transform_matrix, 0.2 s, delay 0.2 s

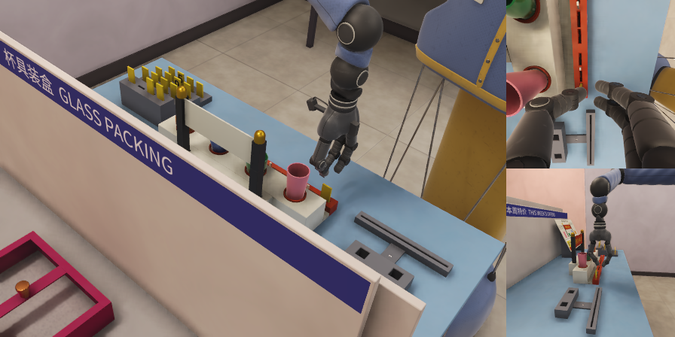R 591 -6 111, -1 -3 -100, -98 -20 2, 12, tips 0 -18 177, 15 17 178, -15 17 178. Base. Camera 1329 681 942, -45 -61 -65, -83 56 6
matrix: 0.199 -0.980 -0.014 0.591 -0.980 -0.199 -0.026 -0.006 0.023 0.019 -1.000 0.111; gripper: 0.012; thumb: 0.000 -0.018 0.177; index: 0.015 0.017 0.178; middle: -0.015 0.017 0.178
base: 0.000 0.000 0.000

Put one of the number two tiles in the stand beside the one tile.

matrix: 0.210 -0.978 -0.018 0.597 -0.977 -0.209 -0.025 -0.092 0.021 0.023 -1.000 0.136; index: 0.015 0.016 0.178
base: 0.000 0.000 0.001
